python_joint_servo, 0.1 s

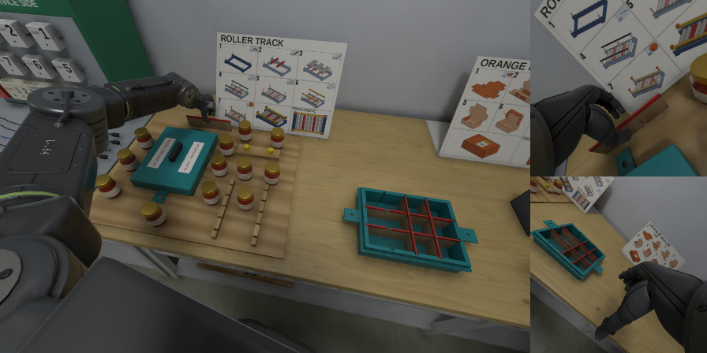R joints 46 122 -54 127 109 -37 -6, 356 -422 243, 0 0 -100, 97 25 0, 81, tips 13 -10 103, 18 89 104, 3 90 105, -11 90 102, -24 88 86. L joints 80 52 -105 54 82 -29 24, 662 468 65, 7 1 -100, -98 -20 -7, 26, tips 13 -19 104, 20 -59 105, 5 -58 105, -8 -34 55, -18 -33 50. Torso joints 721. Base. Head 23 52. Camera 122 29 584, 56 24 -79, 39 -92 0
right.servo_j([0.805, 2.124, -0.948, 2.225, 1.904, -0.654, -0.111])
right.gripper.move(0.081)
right.move_thumb(0.013, -0.010, 0.103)
right.move_index(0.018, 0.089, 0.104)
right.move_middle(0.003, 0.090, 0.105)
right.move_ring(-0.011, 0.090, 0.102)
right.move_little(-0.024, 0.088, 0.086)
left.servo_j([1.402, 0.906, -1.828, 0.937, 1.429, -0.509, 0.424])
left.gripper.move(0.026)
left.move_thumb(0.013, -0.019, 0.104)
left.move_index(0.020, -0.059, 0.105)
left.move_middle(0.005, -0.058, 0.105)
left.move_ring(-0.008, -0.034, 0.055)
left.move_little(-0.018, -0.033, 0.050)
torso.move(0.721)
base.move(0.000, 0.000, 0.000)
head.move(0.399, 0.909)

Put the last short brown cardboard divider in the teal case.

left.servo_j([1.372, 0.888, -1.822, 0.907, 1.436, -0.484, 0.415])
left.gripper.move(0.021)
left.move_thumb(0.013, -0.021, 0.104)
left.move_index(0.020, -0.056, 0.105)
left.move_middle(0.005, -0.053, 0.105)
left.move_ring(-0.009, -0.034, 0.054)
left.move_little(-0.017, -0.033, 0.050)
